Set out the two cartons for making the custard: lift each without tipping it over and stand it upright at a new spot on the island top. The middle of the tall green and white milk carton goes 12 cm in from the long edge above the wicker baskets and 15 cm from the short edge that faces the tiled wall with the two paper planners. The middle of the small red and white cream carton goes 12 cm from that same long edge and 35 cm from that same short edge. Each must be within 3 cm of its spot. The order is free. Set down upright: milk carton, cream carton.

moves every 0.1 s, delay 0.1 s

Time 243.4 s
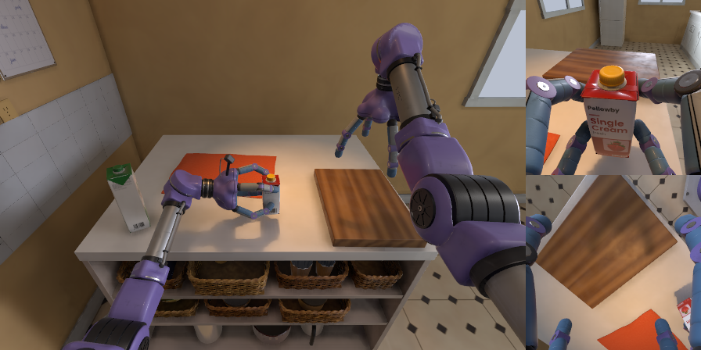C534 R582587411511599504401511503195t500390679i609500679m500609679r391500679 L501623408596521521529430435073t500548677i543494676m505455676r457506676

L457490493501481499500
L458492494501482499500m481524489r528481487
L458495495500482499500
L459498496500482499500t501477490i476526488m480524489r528480487
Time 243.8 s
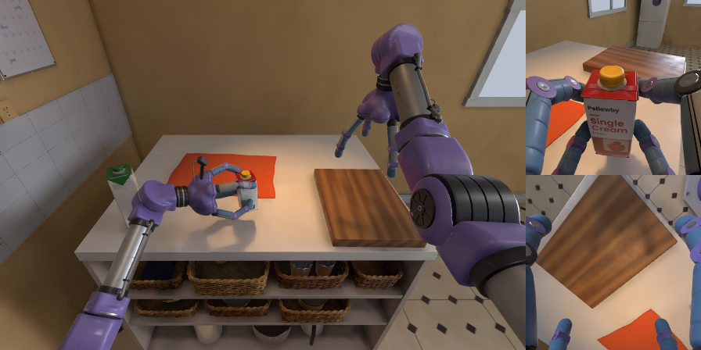C534 R582587411511599504401511503195t500390679i609500679m500609679r391500679 L482619406586521547547430445073t500548677i543494676m505455676r457506676

L459500496501481499500
L460501496501481500500m479524489r528479486
L461503496501481500500
L462510498501481500500t501478491m478525489r529478486
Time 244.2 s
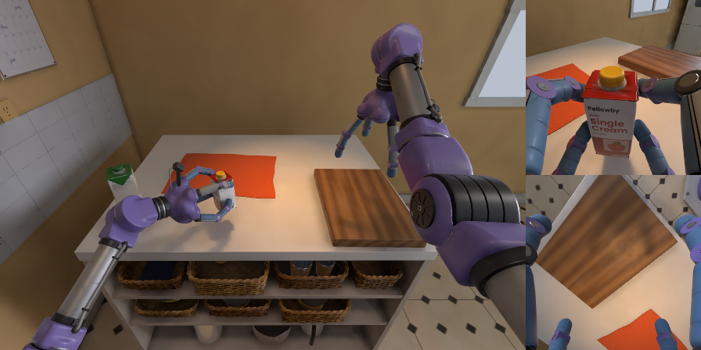C534 R582587411511599504401511503195t500390679i609500679m500609679r391500679 L464619405569520569560430460073t500547677i542494675m505455676r457506676

L462517499500481500500
L464522499500482500500t501477490m477525488r528477486
L467525500501483500500
L474528500501486500500
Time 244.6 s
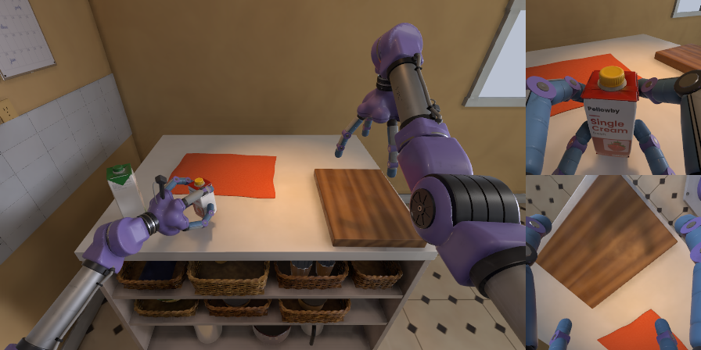C534 R582587411511599504401511503195t500390679i609500679m500609679r391500679 L447627405549520585568430478073t500547677i542494675m504455676r457505676

L482529500500490500500t501478491i477526489m477525488r527476487
L490524501
L496516501500498501500
L499508501
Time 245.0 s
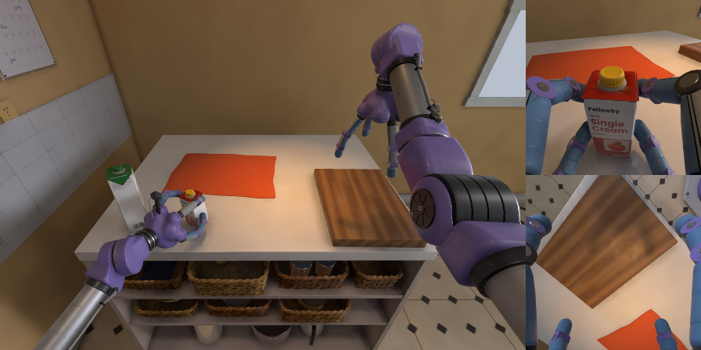C534 R582587411511599504401511503195t500390679i609500679m500609679r391500679 L440637405539519590570430485073t500547677i542494675m504455676r457505676

hold
hold
L499502500t501482493i481520492m482522491r523481490
L499502499t500493498i493504498m493508498r509496498
